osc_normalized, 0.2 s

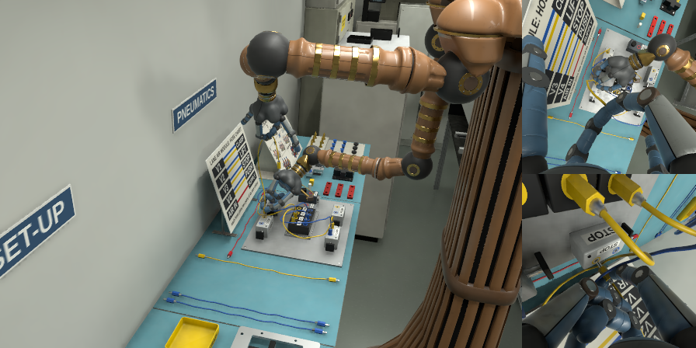R 645 -177 103, 51 61 -60, 44 42 80, 0, tips 0 29 136, 14 0 180, 0 -24 90, -13 -1 179. L 628 -149 419, 0 -39 -92, -40 -84 36, 0, tips 0 7 164, 128 0 172, 0 -7 163, -116 0 177. Base. Camera 252 1447 1071, 22 -87 -44, -97 -26 2

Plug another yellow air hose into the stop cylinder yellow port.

[0.012, 0.043, -0.008, -0.017, -0.058, 0.000, 1.00, 0.000, 0.000, 0.000, 0.000, 0.000, 0.000, 0.000, 0.000, 0.000, 0.000, 0.000, 0.000, 0.000, 0.000, 0.000, 0.000, 0.000, 0.000, 1.00, 0.000, 0.000, 0.000, 0.000, 0.000, 0.000, 0.000, 0.000, 0.000, 0.000, 0.000, 0.000, 0.000, 0.000, 0.000]
